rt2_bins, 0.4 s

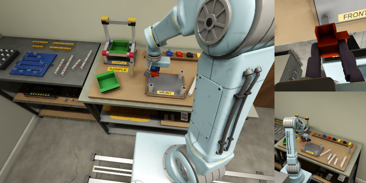R 445 166 184, 0 0 -100, 1 -100 0, 25. Base. Camera 9 192 659, 54 6 -84, 10 -99 0

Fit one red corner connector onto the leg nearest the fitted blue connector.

0 116 130 96 128 128 128 200 128 128 128
